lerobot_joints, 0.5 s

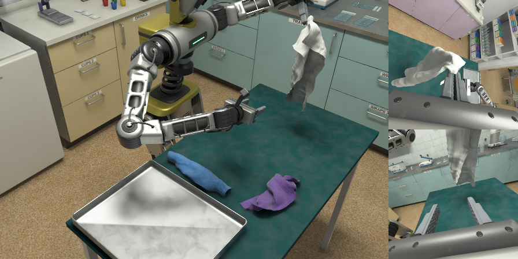R joints 46 57 -57 115 127 -40 -63, 399 -53 221, 8 96 -26, 100 -8 0, 61. L joints 104 57 -57 107 103 -80 56, 450 163 483, 53 -55 -65, -21 -82 53, 3. Torso joints 462. Base. Camera 881 -1111 1003, -45 64 -62, 81 58 1
{"right_j1.pos": 45.9, "right_j2.pos": 57.1, "right_j3.pos": -56.7, "right_j4.pos": 115.1, "right_j5.pos": 127.5, "right_j6.pos": -39.6, "right_j7.pos": -63.2, "right_grip.pos": 56, "left_j1.pos": 104.2, "left_j2.pos": 56.6, "left_j3.pos": -57.2, "left_j4.pos": 106.7, "left_j5.pos": 103.4, "left_j6.pos": -80.4, "left_j7.pos": 55.8, "left_grip.pos": 2, "t1.pos": 462.1, "forward.pos": 0.0, "left.pos": 0.0, "turn_left.pos": 0.0}

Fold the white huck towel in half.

{"right_j1.pos": 43.9, "right_j2.pos": 56.5, "right_j3.pos": -56.7, "right_j4.pos": 114.1, "right_j5.pos": 127.4, "right_j6.pos": -39.5, "right_j7.pos": -65.5, "right_grip.pos": 56, "left_j1.pos": 104.0, "left_j2.pos": 56.6, "left_j3.pos": -57.0, "left_j4.pos": 106.9, "left_j5.pos": 103.3, "left_j6.pos": -80.3, "left_j7.pos": 55.8, "left_grip.pos": 3, "t1.pos": 478.3, "forward.pos": -0.1, "left.pos": 0.0, "turn_left.pos": 0.0}
